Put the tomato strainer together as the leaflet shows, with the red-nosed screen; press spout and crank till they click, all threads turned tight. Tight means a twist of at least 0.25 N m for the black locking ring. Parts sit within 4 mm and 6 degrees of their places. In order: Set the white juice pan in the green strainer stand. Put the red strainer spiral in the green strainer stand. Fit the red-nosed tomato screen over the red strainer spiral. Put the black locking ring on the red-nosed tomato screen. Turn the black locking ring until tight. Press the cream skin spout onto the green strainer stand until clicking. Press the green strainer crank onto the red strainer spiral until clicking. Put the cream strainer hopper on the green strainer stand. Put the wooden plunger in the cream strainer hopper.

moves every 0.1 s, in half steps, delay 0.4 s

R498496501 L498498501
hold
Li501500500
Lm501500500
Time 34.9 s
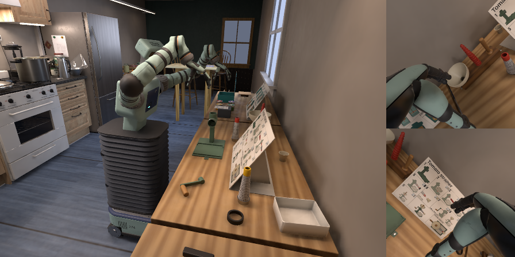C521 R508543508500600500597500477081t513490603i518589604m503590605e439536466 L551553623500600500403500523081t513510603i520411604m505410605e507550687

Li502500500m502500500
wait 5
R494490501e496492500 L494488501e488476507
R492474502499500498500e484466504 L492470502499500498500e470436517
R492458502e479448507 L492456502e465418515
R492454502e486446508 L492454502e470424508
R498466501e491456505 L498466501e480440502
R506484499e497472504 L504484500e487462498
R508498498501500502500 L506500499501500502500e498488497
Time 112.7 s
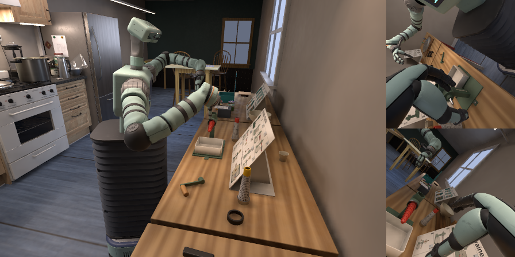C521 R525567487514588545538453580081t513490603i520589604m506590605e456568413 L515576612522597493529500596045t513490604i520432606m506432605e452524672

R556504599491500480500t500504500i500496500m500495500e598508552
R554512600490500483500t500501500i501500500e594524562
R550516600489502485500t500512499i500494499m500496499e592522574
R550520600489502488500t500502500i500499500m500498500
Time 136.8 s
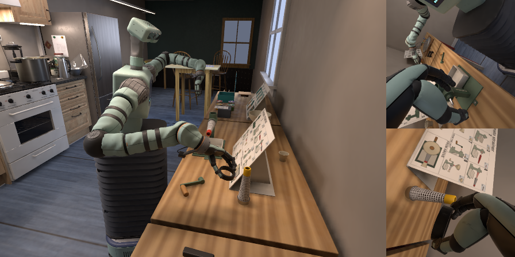C521 R530600415544573448578498563051t513509604i520575605m505570605e422575415 L515576612522597493529500596045t513490604i520432606m506432605e452524672

R480494555530530508500
R479496560537526504500t501513499
R480498555536518503500i499491500
R486500540528510500500t501512499m501497499
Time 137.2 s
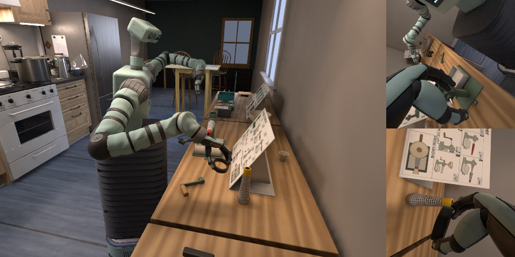C521 R526598424527580447592496540051t513509604i520575605m505570605e426578415 L515576612522597493529500596045t513490604i520432606m506432605e452524672

R492500523518504499500
R496498509t501511499
hold
Rt501512499i498490500
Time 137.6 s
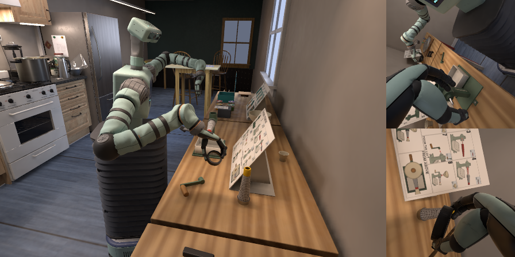C521 R521598437514592465598492520051t513509604i520575605m505570605e430578415 L515577612522597493529500596045t513490604i520432606m506432605e452524672

hold
R500498500t502513499
R503502501503504496500
R509512504505510493500
R516520507506516490500e507518508
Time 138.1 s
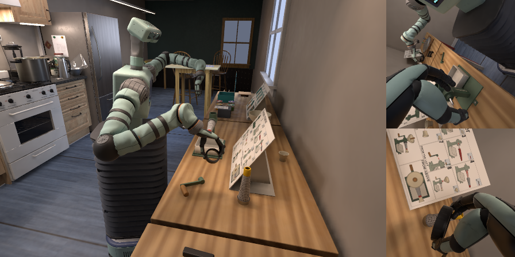C521 R521598440514595472598491517051t513509604i520575605m505570605e429579415 L515576612522597493529500596045t513490604i520432606m506432605e452524672

R523528512510520485500e510514506
R529532518512524480500e513516507
R530532524513524474500e516516507
R533530534515524469500e519512505
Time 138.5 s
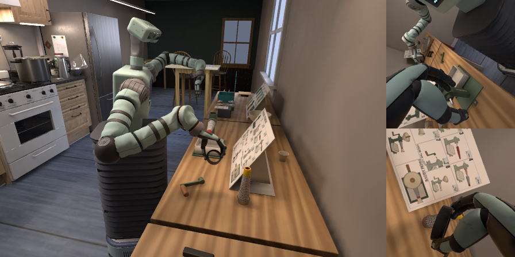C521 R523601441516595473598487511051t514508604i520575605m505570605e430581416 L515576612522597493529500596045t513490604i520432606m506432605e452524672

R534530543516522463500e528508505
R531524556515518457500e537508504
R529516571516512452500e545512507
R521508587517502449500e551514513
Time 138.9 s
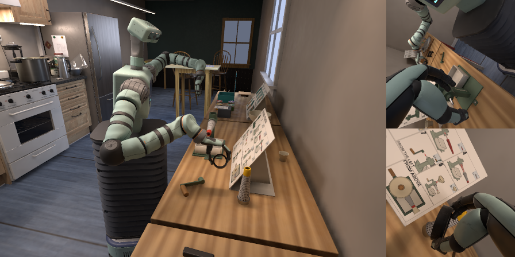C521 R530608445527594478595471492051t514509604i520575605m505570605e433584418 L515577612522597493529500596045t513490604i520432606m506432605e452524672

R512502599517492449500e552514514
R497496609520480450500e553512516
R480490615520470454500e549508514
R465486614520464459500e548502512
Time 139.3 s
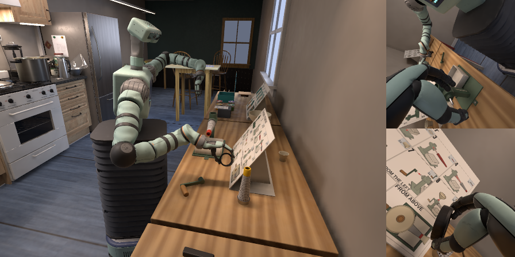C521 R538613459554582484579443476051t514509604i520575605m505570605e441587419 L515576612522597493529500596045t513490604i520432606m506432605e452524672

R453486607520458466500e544496509
R446488595519456473500e535492505
R443490578517458481500t500514499e530490504
R448492559513462486500e523488501
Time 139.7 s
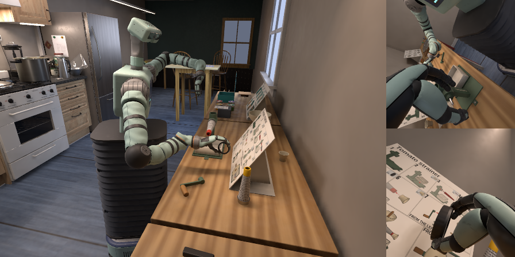C521 R537612485581558505558422477051t514508604i520575605m505570605e452590423 L515577613522597493529500596045t513490604i520432606m506432605e452524672

R459494541510470490500e519492501
R474496524507482496500e512494500
R489496509t501515499i498489500m501496500
R497496502
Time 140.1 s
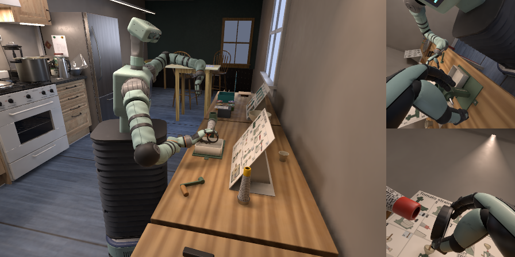C521 R526609505584539537548414482051t513509604i520575605m505570605e460590425 L515576613522597493529500596045t513490604i520432606m506432605e452524672

Rt501516498m501495499
Rt501517498i498487500m501494499
Rt502518497
R498498501499504498500i498487499
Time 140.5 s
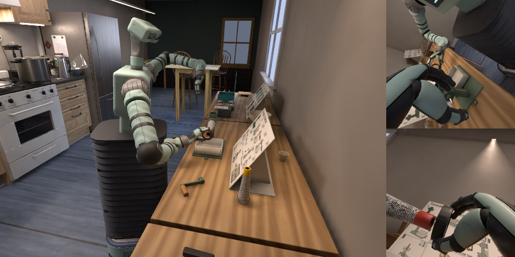C521 R521608510580535548548414484051t513509605i520575605m506570605e462589425 L515576613522597493529500596045t513490604i520432606m506432605e452524672

R500500504497510499500t502519497m500493499
R502502508494514501500t501517498i498489500m500494499
R501504511494518501500t501514499i498491500m500496500
R503500521497516502500t501511499i499492500m501498500
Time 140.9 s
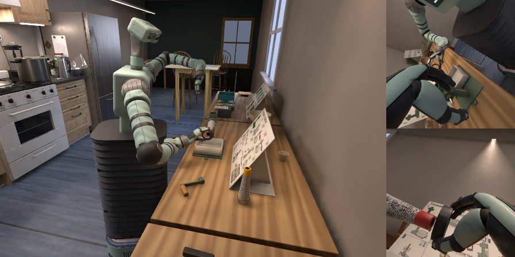C521 R521608510581535548548414484051t513509605i520575605m506570605e462589425 L515576613522597493529500596045t513490604i520432606m506432605e452524672

R507496533498508501500t501509500i499493500
R507494542498504501500e522528538
R507494549t501510499i499491500e526528543
R509492557t501514499i498489500m501496499e525530548
